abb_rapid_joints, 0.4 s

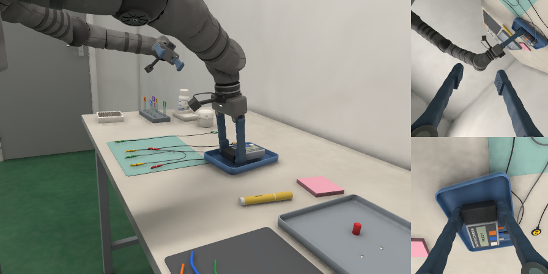R joints 87 -10 -116 48 -101 73 -162, 638 108 33, 16 5 -99, -34 94 -1, 58. L joints 46 69 -47 60 -63 122 73, 495 440 250, 8 -99 -12, 83 13 -54, 60. Camera 411 -622 320, 19 93 -31, 98 -19 5
T_ROB_R: MoveAbsJ [87.4,-10.2,-115.7,47.8,-101.5,73.0,-162.0], vmax, fine, tool0;
T_ROB_R: g_MoveTo 58.5;
T_ROB_L: MoveAbsJ [45.9,69.4,-47.3,60.1,-63.0,122.1,73.0], vmax, fine, tool0;
T_ROB_L: g_MoveTo 60.4;

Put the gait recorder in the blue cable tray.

T_ROB_R: MoveAbsJ [86.8,-10.3,-115.9,47.4,-101.7,72.4,-161.7], vmax, fine, tool0;
T_ROB_R: g_MoveTo 48.9;
T_ROB_L: MoveAbsJ [45.9,69.4,-47.3,60.1,-62.9,122.1,73.0], vmax, fine, tool0;
